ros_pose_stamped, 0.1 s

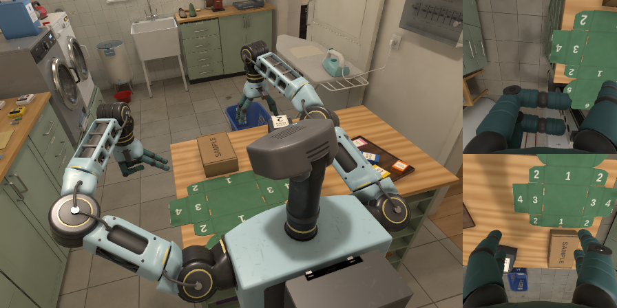R 565 -88 1223, 0 -1 -100, 0 100 -1, 112, tips 19 -66 131, 19 66 131, -19 66 131, -19 -66 131. L 466 354 1165, 0 0 -100, 0 -100 0, 54, tips 19 92 115, 19 21 85, -19 21 85, -19 93 115. Base. Camera -282 218 1756, 77 -18 -62, -29 -95 -8
right_pose: {position: {x: 0.5650, y: -0.0878, z: 1.2227}, orientation: {x: 0.000, y: -1.000, z: 0.003, w: 0.002}}
right_gripper: {position: 0.1117}
right_thumb: {thumb_x: 0.0186, thumb_y: -0.0658, thumb_z: 0.1312}
right_index: {index_x: 0.0186, index_y: 0.0657, index_z: 0.1312}
right_middle: {middle_x: -0.0186, middle_y: 0.0657, middle_z: 0.1312}
right_ring: {ring_x: -0.0186, ring_y: -0.0657, ring_z: 0.1312}
left_pose: {position: {x: 0.4655, y: 0.3536, z: 1.1650}, orientation: {x: 1.000, y: 0.001, z: -0.002, w: 0.002}}
left_gripper: {position: 0.0545}
left_thumb: {thumb_x: 0.0186, thumb_y: 0.0921, thumb_z: 0.1152}
left_index: {index_x: 0.0186, index_y: 0.0215, index_z: 0.0852}
left_middle: {middle_x: -0.0186, middle_y: 0.0215, middle_z: 0.0852}
left_ring: {ring_x: -0.0186, ring_y: 0.0929, ring_z: 0.1146}
base: {forward: 0.0000, left: 0.0000, turn_left: 0.000}

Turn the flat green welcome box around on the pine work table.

right_pose: {position: {x: 0.5661, y: -0.0888, z: 1.2240}, orientation: {x: 0.000, y: -1.000, z: 0.002, w: 0.002}}
left_pose: {position: {x: 0.4649, y: 0.3523, z: 1.1658}, orientation: {x: 1.000, y: 0.000, z: -0.001, w: 0.002}}
left_gripper: {position: 0.0542}
left_thumb: {thumb_x: 0.0186, thumb_y: 0.0916, thumb_z: 0.1146}
left_index: {index_x: 0.0186, index_y: 0.0216, index_z: 0.0853}
left_middle: {middle_x: -0.0186, middle_y: 0.0216, middle_z: 0.0853}
left_ring: {ring_x: -0.0186, ring_y: 0.0932, ring_z: 0.1143}
base: {forward: -0.0138, left: -0.0268, turn_left: -0.008}
